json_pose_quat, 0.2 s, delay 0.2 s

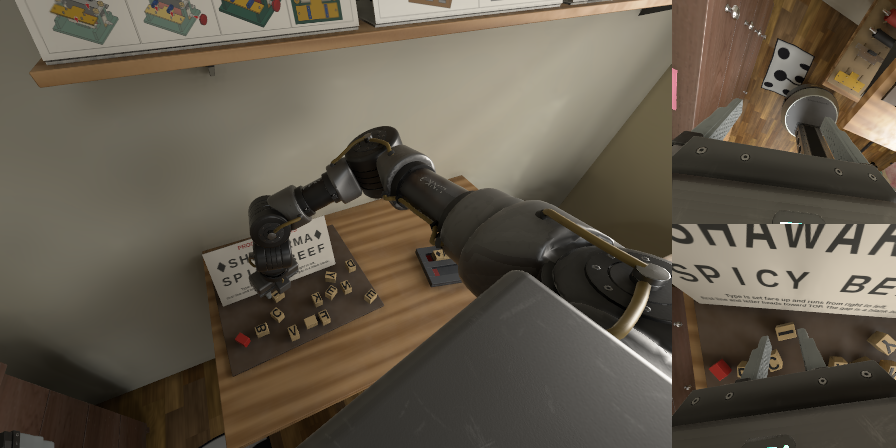R 531 -139 66, 22 2 -98, 11 -99 0, 38. L 399 346 203, 0 0 -100, 0 -100 0, 110. Base. Head -35 47. Camera 116 -45 744, 56 -39 -73, -57 -82 0
{"right": {"position": [0.531, -0.139, 0.066], "rotation": [0.006, -0.992, -0.057, -0.109], "gripper": 0.038}, "left": {"position": [0.399, 0.346, 0.203], "rotation": [0.000, 1.000, 0.000, 0.000], "gripper": 0.110}, "base": [0.000, 0.000, 0.000], "head": [-0.609, 0.823]}

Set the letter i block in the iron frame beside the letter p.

{"right": {"position": [0.532, -0.137, 0.058], "rotation": [0.007, -0.992, -0.056, -0.111]}, "left": {"position": [0.399, 0.345, 0.204]}}
